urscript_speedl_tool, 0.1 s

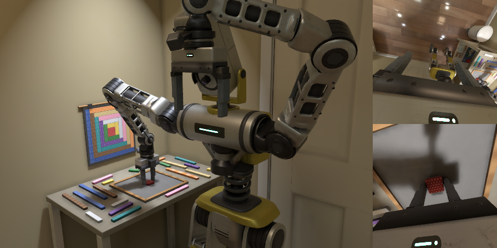R -198 606 1447, 0 100 0, 69 0 73, 45. L 23 118 659, 0 100 0, -72 0 69, 110. Base. Camera 628, -1 22 97, 100 3 0

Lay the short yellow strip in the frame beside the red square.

speedl(in_tool([-0.005, 0.013, -0.094, 0.00, 0.00, 0.00]), a=5) # right
rq_move(152) # right
speedl(in_tool([0.000, 0.000, 0.000, 0.00, 0.00, 0.00]), a=5) # left
rq_move(0) # left
set_base([0.000, 0.000, 0.00])
